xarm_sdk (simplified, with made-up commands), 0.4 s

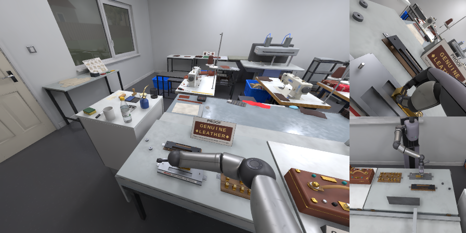R 577 -24 44, 1 -1 -100, 95 -30 1, 4, tips 13 27 105, 14 51 106, 6 37 53, -9 36 47. Base. Camera 140 -1 674, 82 0 -57, 0 -100 0
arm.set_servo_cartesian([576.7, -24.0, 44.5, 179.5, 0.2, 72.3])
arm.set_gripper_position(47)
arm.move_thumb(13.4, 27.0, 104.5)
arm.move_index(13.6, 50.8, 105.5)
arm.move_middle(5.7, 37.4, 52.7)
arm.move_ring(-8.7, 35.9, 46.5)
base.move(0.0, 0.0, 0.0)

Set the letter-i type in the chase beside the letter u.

arm.set_servo_cartesian([575.0, -29.0, 35.0, 179.5, 0.2, 72.3])
arm.set_gripper_position(0)
arm.move_thumb(14.7, 36.9, 101.6)
arm.move_index(15.1, 40.7, 102.2)
arm.move_middle(5.7, 37.4, 52.6)
arm.move_ring(-8.7, 36.0, 46.5)
base.move(0.1, 0.0, 0.0)
